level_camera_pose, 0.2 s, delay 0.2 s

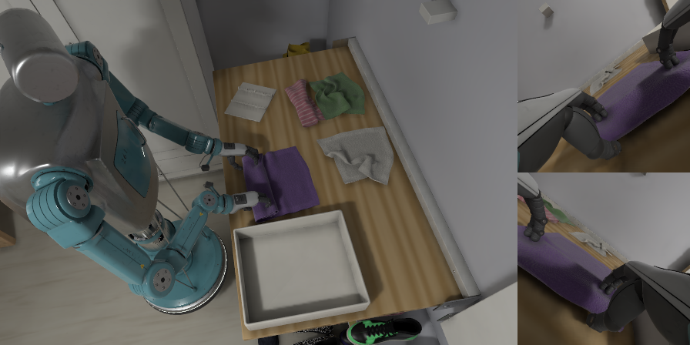R -123 1108 575, 27 95 17, 94 -30 15, 50, tips 15 15 124, 21 79 125, 4 80 125. L -161 1107 752, 32 95 -6, -93 30 -21, 51, tips 15 -15 124, 21 -80 126, 4 -81 125. Base. Camera 1915, -9 84 54, 99 11 0
R469777394527595517594470515050t500500500i500500500m500500500 L460777438532595494407530479051t500500500i500500500m500500500 B500500500

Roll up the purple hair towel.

R471777394528595516594470514042t500507500i500494500m500496500 L461777438532595495407530479040t500495500i500505500m500506500
